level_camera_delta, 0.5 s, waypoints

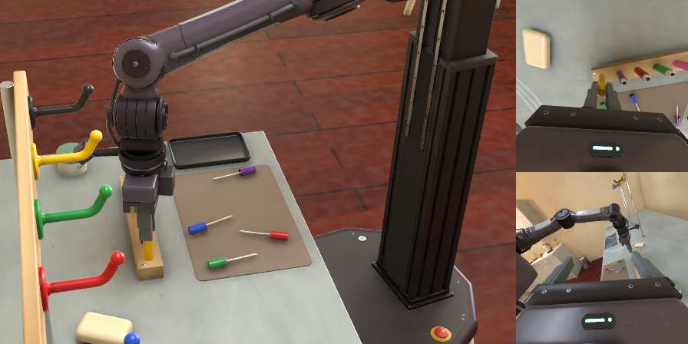R -202 588 1482, 35 7 -93, -87 39 -30, 110. L -149 857 1043, 0 100 0, 4 0 100, 14. Camera 1724, 2 58 81, 100 -3 0

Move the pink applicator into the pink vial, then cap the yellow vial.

R500500500500500500500 L501500501500594500494
